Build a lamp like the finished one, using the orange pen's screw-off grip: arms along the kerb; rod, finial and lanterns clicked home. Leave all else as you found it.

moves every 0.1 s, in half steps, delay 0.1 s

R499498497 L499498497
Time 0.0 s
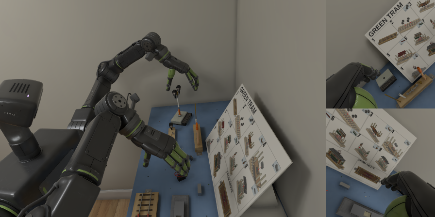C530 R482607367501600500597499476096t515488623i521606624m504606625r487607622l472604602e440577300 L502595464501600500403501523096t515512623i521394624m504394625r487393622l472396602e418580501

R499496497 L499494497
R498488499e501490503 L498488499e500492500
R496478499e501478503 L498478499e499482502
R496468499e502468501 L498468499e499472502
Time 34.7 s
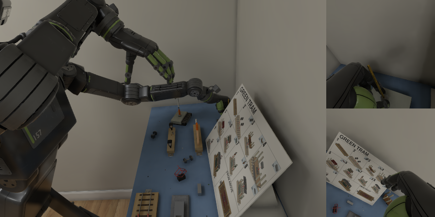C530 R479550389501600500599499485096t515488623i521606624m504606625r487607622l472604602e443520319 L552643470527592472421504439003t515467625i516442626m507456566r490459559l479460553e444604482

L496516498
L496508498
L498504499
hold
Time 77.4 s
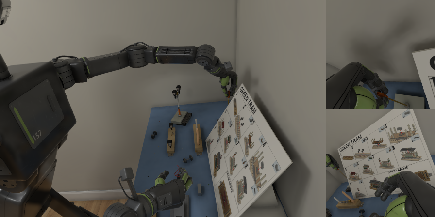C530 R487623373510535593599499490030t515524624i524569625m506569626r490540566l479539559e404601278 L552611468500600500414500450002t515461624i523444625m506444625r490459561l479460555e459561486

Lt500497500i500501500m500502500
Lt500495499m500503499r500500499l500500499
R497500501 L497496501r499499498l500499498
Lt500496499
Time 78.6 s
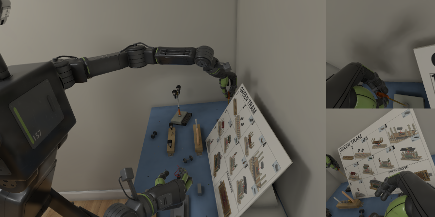C530 R487623373510536593599499490030t515524624i524569625m506569626r490540566l479539559e405601278 L552612468502600499414501450002t515461624i523443625m507445626r490460563l479461557e458562487

L498506499
hold
hold
Lr500500501l501500501
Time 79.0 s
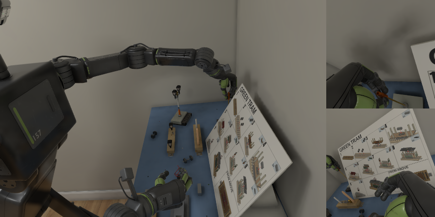C530 R487623373510535593599499490030t515524624i524569625m506569626r490540566l479539559e405601278 L552613468502600499414501450003t515462625i523443625m507445626r490459564l478461558e458563487

hold
L498500499
L496512498
L496526500
L496530503495500497500
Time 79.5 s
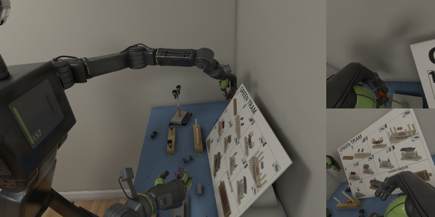C530 R487623373510535593599499490030t515524624i524569625m506569626r490540566l479539559e405601278 L552614468502600499414501450003t515462625i523443625m507445626r490459565l479461559e458563487

L496528503487500491500
L496532503478500487500i500501500m500499500
L494538504474500485500t500501500m500498500r500500501l500500501
L494540504474500485500
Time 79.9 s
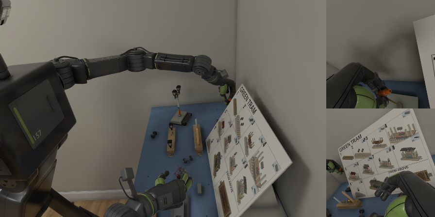C530 R488623373510535593599499490030t515524624i524569625m506569626r490540566l479539559e405601278 L552622469507599489414501450001t515461624i523443625m506446625r490459565l479461559e455567491

L494538504476500486500m500498500
L496532503481500488500m500499500
L496528503488500492500
L496532498494500495500m500501500e499514497
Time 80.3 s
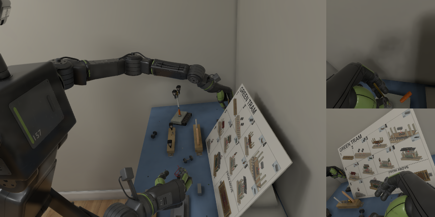C530 R487623373510536593599499490030t515524624i524569625m506569626r490540566l479539559e405601278 L552631469517594472414501450003t515462625i523444625m506443625r490459566l479461560e450573496

L496542498e504514491
L498538499
L498530499
L496520498
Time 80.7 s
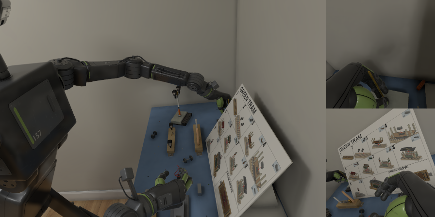C530 R487624373510536593599500490030t515524624i524569625m506569626r490540566l479539559e405601278 L552639469519593469414501450003t515462624i523444625m506444625r490459566l479461560e450577495

L496512498
hold
hold
hold
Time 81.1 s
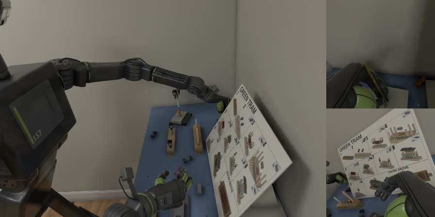C530 R487623373510536593599499490030t515524624i524569625m506569626r490540566l479539559e405601278 L552643469519593470414501450003t515462624i523444625m506444625r490459566l479461560e450578494

Lt500509500i500491500m500490500
Lm499488500
Lt500508500m500491500
Lm500498500
hold
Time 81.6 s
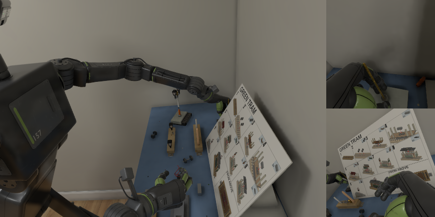C530 R487623373510536593599499490030t515524624i524569625m506569626r490540566l479539559e405601278 L552643469519593469414501450021t515471624i523435625m506434625r490459566l479461560e450578494

hold
Lm500501500
hold
L498494499
L498488499
L498476499
L498458499
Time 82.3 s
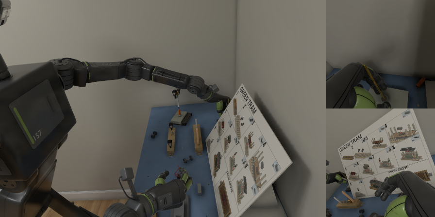C530 R487623373510536593599499490030t515524624i524569625m506569626r490540566l479539559e405601278 L552641469519593470414501450021t515471625i523435625m506435625r490459566l479461560e450578494

L498442499
L496434498504500502500
L497436496508500506500
L500436496515500510500
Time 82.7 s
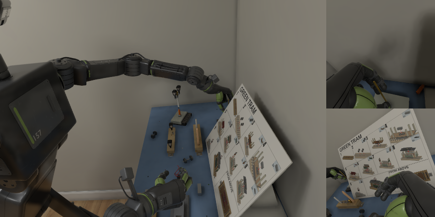C530 R487623373510536593599499490030t515524624i524569625m506569626r490540566l479539559e405601278 L552629469518594471414501450021t515471625i523435625m506435625r490459566l479461560e449574497

L501436494521500513500e523460480
L501438494522500513500
L500446496521500513500
L497460496516500508500
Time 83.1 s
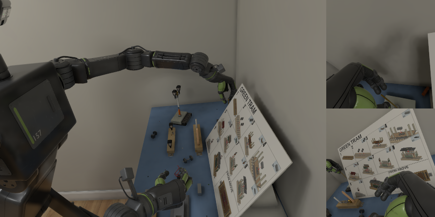C530 R488624373510535593599499490030t515524624i524569625m506569626r490540566l479539559e405601278 L552616468509599486414501450021t515471625i523435625m506435625r490459566l479461560e453566493

L497474496509500504500
hold
hold
L497498501
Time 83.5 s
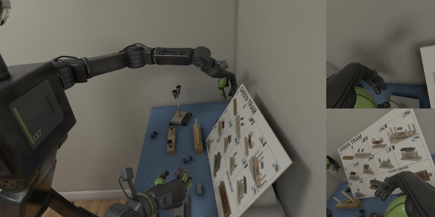C530 R487623373510535593599499490030t515524624i524569625m506569626r490540566l479539559e405601278 L552612468506599491414501450021t515471625i523435625m506435625r490459566l479461560e456563491

hold
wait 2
Lt500503501i500495502m500503498
Lt499515502i498482503m499514487
Lt500529501i497470501m499519471
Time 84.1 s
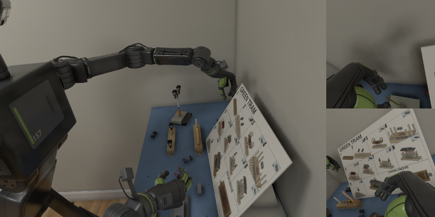C530 R487623373510536593599499490030t515524624i524569625m506569626r490540566l479539559e405601278 L552612468506599491414501450023t515473625i523432627m506437624r490459566l479461560e456563491

Lt500535498i494467497m500517459
Lt501527496i494477495m501507465
Li495489497m501502482
Lm500501494
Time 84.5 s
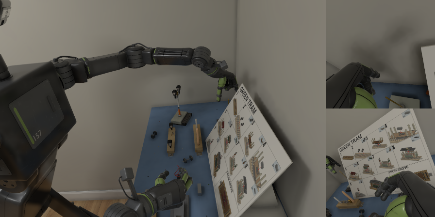C530 R487623373510536593599499490030t515524624i524569625m506569626r490540566l479539559e405601278 L552612468506599491414501450067t515509624i517397625m506457580r490459566l479461560e456563491

Lm500500496
Lt500501500
hold
hold
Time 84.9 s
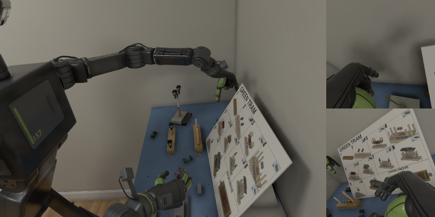C530 R487623373510536593599499490030t515524624i524569625m506569626r490540566l479539559e405601278 L552612468506599491414501450072t515512623i515395624m506457574r490459566l479461560e456563491

hold
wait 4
L498500499504500497500t500490502i500509502
L498502499503500495500
L499508502501498494500t500491501i500508501
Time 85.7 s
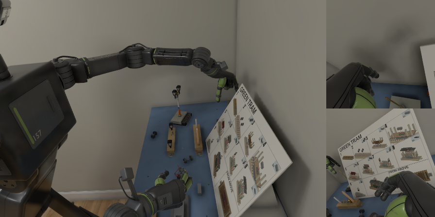C530 R487623373510535593599499490030t515524624i524569625m506569626r490540566l479539559e405601278 L552613468508599492414503450065t515508624i515400625m506456574r490459566l479461560e456563491

L500514504498494495500t500495500i500505500
L500522504494494495500t500497500i500504500
L500524504490494493500t500496500i500504500
L498526504488492492500t500495500i500504500
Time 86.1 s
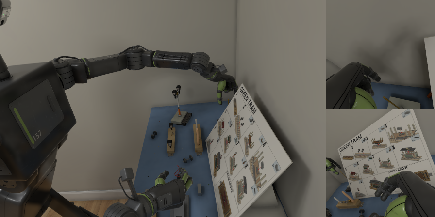C530 R487623373510535593599499490030t515524624i524569625m506569626r490540566l479539559e405601278 L553617469512599490416505446054t515500625i516407626m506456574r490459566l479461560e455565492

L496526503487492491500i500504500
L495528502487492491500t500496500i500504500
L495528502487492489500t500496500i500504500
L496528500487492489500t500496500i500504500
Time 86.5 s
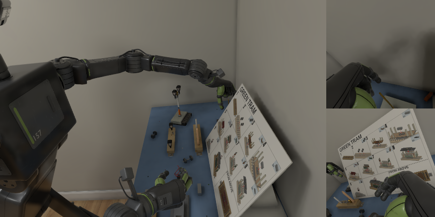C530 R487623373510536593599499490030t515524624i524569625m506569626r490540566l479539559e405601278 L553624470519596481419505441046t515495625i516412626m506456574r490459566l479461560e452569494

L496526500489494490500t499496500i499504500
L496526500488494492500t499496500i499504500
L496524500490492493500t500496500i500504500
L496526500496492496500i500504500
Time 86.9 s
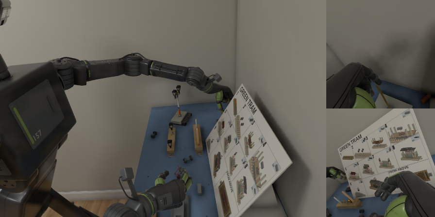C530 R487623373510536593599499490030t515524624i524569625m506569626r490540566l479539559e405601278 L552630470527593474423504436039t515491625i515417626m506456574r490459566l479461560e450573496

L496526498501492498500t500497500i500504500
L498526499500494500500t500497500i500505500e509508487
L496528498500494500500t500496500i500505500
L498526499t500496500i500506500
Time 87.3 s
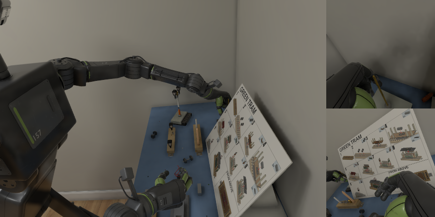C530 R488623373510536593599499490030t515524624i524569625m506569626r490540566l479539559e405601278 L553636470529592474427504432032t515487624i515422626m506456574r490459566l479461560e450576495

L496528498t500496500i500506500
L498526499t500496500i500506500
L498524499t500496500i500506500
L498518499t500496500i500506500
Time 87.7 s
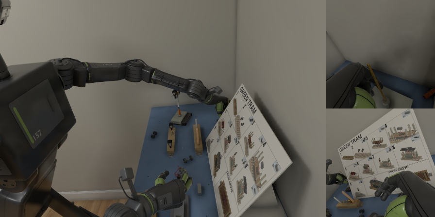C530 R487623373510536593599499490030t515524624i524569625m506569626r490540566l479539559e405601278 L552643470530592475427505431024t515482625i515429626m506457574r490459566l479461560e451579493

L498514499t500495500i500506500
L496510498t500495500i500506500
L496508498t500495500i500506500
Lt500495500i500507500
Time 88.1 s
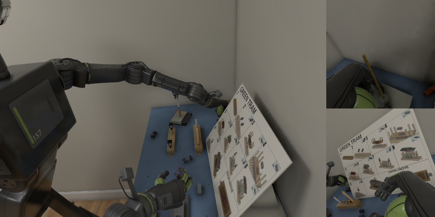C530 R487623373510535593599499490030t515524624i524569625m506569626r490540566l479539559e405601278 L552647470530592475427505431016t515477625i515436626m506457574r490459566l479461560e451581491

Lt500494500i501507500
Lt500494500i501507500
Lt500493499i501503499
Lt499493499i500501499
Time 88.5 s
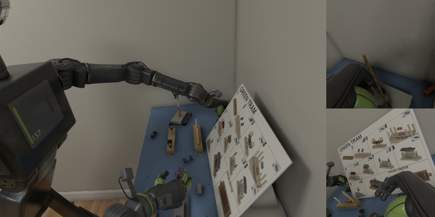C530 R487623373510535593599499490030t515524624i524569625m506569626r490540566l479539559e405601278 L552647470530592474427504431009t516473625i516442627m506457574r490459566l479461560e451581491

Lt499493499
Lt499495500
Lt499495500
Lt499498499i500504499
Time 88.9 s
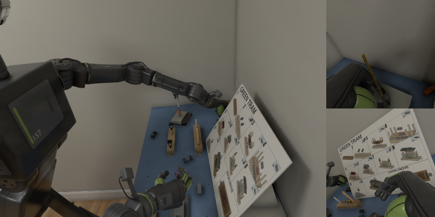C530 R487623373510535593599499490030t515524624i524569625m506569626r490540566l479539559e405601278 L552647469530592474427504431004t516468625i516442626m506456574r490459566l479461560e451581491

L491502504500496500500t499494498i501509497m500500498r500500499l500500499
L486502506500494500500t500490497i502513496m500500497r500500497l501500497
L480500508502492501500t500490497i502513495m500500497
L476500508502492501500m500500497r500500497l501499497
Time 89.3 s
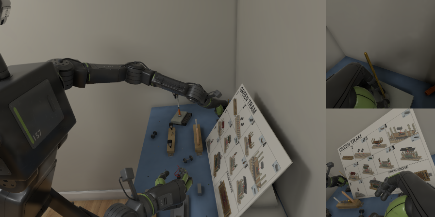C530 R488624373510535593599500490030t515524624i524569625m506569626r490540566l479539559e405601278 L551647470531592475429504429002t516466624i516443626m506456572r490459564l479461558e450582492

L476500508500490500500i502512496m500500497r500500497l501500497
L475500510500490500500t499491497m500500497
L476500508502492501500m500500497r500500497l500500498
L478500509502492501500
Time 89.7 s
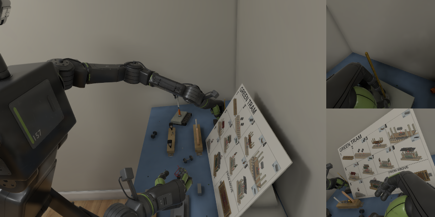C530 R487623373510535593599499490030t515524624i524569625m506569626r490540566l479539559e405601278 L547647472533592477434505425002t517466624i516443626m506456569r490460561l479461555e448582494

L478500509499492502500m500500497r500499497l500499498
L478500509499492502500e496494507
hold
L491500504502498501500m500500497r500499498l500499499
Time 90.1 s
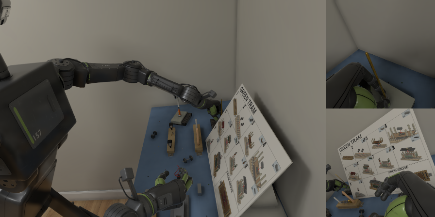C530 R488623373510535593599499490030t515524624i524569625m506569626r490540566l479539559e405601278 L544647473534592479439504421002t517466624i516443626m506456566r490459558l479460553e446581496

hold
hold
Lm500499499r499499499l500499499
hold
hold
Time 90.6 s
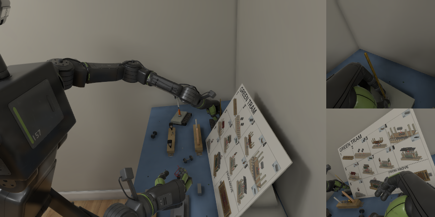C530 R487623373510535593599499490030t515524624i524569625m506569626r490540566l479539559e405601278 L544647473534592479439505421002t516467624i516444626m506455563r490457556l478458551e446581497

L497500501
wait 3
L503500508500496500500
L505500516500492500500
L509502522500490500500
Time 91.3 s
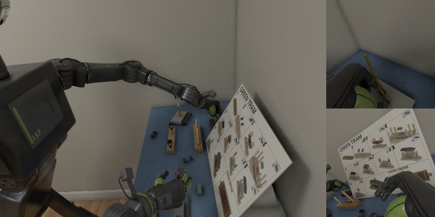C530 R487623373510535593599499490030t515524624i524569625m506569626r490540566l479539559e405601278 L544647474534592480441504419004t516469624i516446625m506455563r490457556l478458551e447581496

L512502526502490501500i501508497
L511502528502488501500
L511502528500488500500
L513502529501488498500
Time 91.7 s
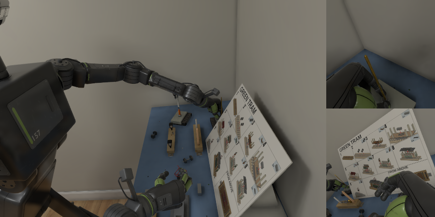C530 R487623373510535593599499490030t515524624i524569625m506569626r490540566l479539559e405601278 L547647478535592482446504416004t516470624i516447625m506455563r490457556l478458551e448581495

L512502530503488499500
L510502530502488501500
L510502530502488501500
L510502530503488499500i501506498
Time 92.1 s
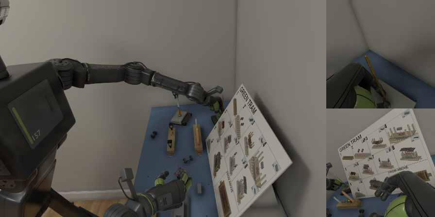C530 R487623373510535593599499490030t515524624i524569625m506569626r490540566l479539559e405601278 L549647483536592485453504412004t516470624i516447625m506455563r490457556l478458551e450582492

L511502528503490499500
L509502527500490500500
L508502524500490500500
L504502518
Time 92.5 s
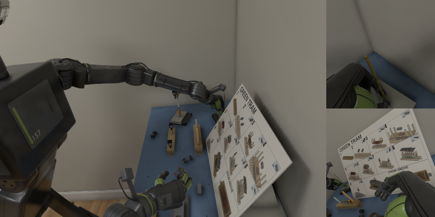C530 R487623373510535593599499490030t515524624i524569625m506569626r490540566l479539559e405601278 L552647487537592487460504409004t516470624i516446625m506455563r490457556l478458551e452582490

hold
Lt501487496
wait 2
L497502505t500493499i500503499
L498502504t500500501i500501500
L498500504t500502500i500498500
